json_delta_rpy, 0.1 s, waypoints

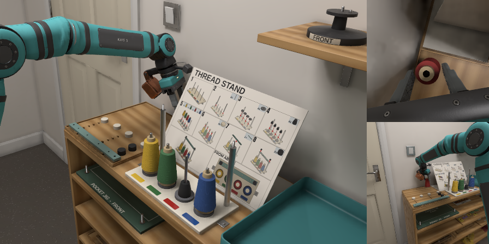R 809 -236 98, 7 -37 -93, -98 -17 0, 54. Camera -221 -841 648, 77 44 -46, 52 -86 4

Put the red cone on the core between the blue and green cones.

{"arm": {"position": {"x": 0.7, "y": 0.1, "z": 0.5}, "grip": 0.35}}
